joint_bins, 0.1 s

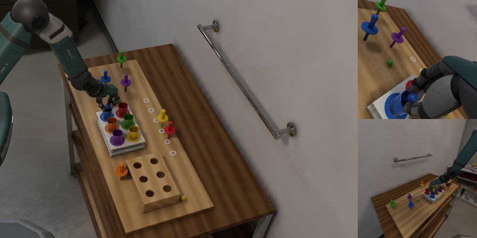R joints -36 38 123 -18 0, 457 309 923, 0 0 -100, 81 59 0, 14, tips 15 32 125, 24 61 125, 7 61 125. Torso joints 724. Base. Camera 488 -1052 2302, 13 68 -72, 99 -7 10

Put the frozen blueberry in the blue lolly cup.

128 127 128 128 128 62 128 126 128 128 130 128 128 130 128 128 128 128 128
